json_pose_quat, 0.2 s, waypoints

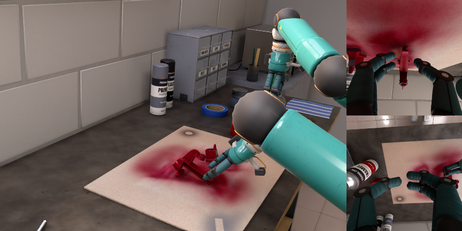R 483 -277 215, 0 0 -100, 0 100 0, 9, tips 0 -14 129, 12 12 131, -12 12 131. L 560 -39 45, 66 3 -75, -5 100 0, 38, tips 0 29 146, 12 -26 147, -12 -26 147. Camera 213 851 557, 45 -82 -35, -86 -50 7
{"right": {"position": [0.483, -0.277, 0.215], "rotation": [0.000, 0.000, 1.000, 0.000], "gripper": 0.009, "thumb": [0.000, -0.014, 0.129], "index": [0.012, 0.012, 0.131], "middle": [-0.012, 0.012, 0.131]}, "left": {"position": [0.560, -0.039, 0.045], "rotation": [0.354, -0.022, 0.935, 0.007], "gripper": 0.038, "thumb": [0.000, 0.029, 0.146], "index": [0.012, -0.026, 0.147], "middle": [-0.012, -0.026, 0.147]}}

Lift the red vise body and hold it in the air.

{"right": {"thumb": [0.000, -0.014, 0.130], "index": [0.012, 0.012, 0.130], "middle": [-0.012, 0.012, 0.130]}, "left": {"position": [0.571, -0.039, 0.031], "gripper": 0.027, "thumb": [0.000, 0.023, 0.146], "index": [0.012, -0.020, 0.147], "middle": [-0.012, -0.020, 0.147]}}
